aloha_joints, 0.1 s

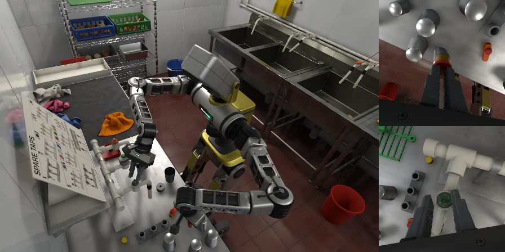R joints 99 10 -94 91 -106 69 -125, 500 80 260, 43 26 -86, 51 -86 0, 26. L joints 106 70 -105 105 -76 97 -130, 376 338 223, -20 -5 -98, 26 -97 -1, 8. Torso joints 429. Base. Camera 643 662 1095, -41 -61 -68, -86 51 7
[1.853, 1.214, -1.835, 1.829, -1.324, 1.687, -2.272, 0.07, 1.729, 0.175, -1.636, 1.591, -1.843, 1.202, -2.177, 0.23, 0.429, 0.000, 0.000, 0.000]

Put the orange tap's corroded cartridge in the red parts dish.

[1.853, 1.214, -1.834, 1.830, -1.324, 1.687, -2.271, 0.00, 1.701, 0.172, -1.661, 1.594, -1.875, 1.181, -2.158, 0.23, 0.429, 0.000, 0.000, 0.000]
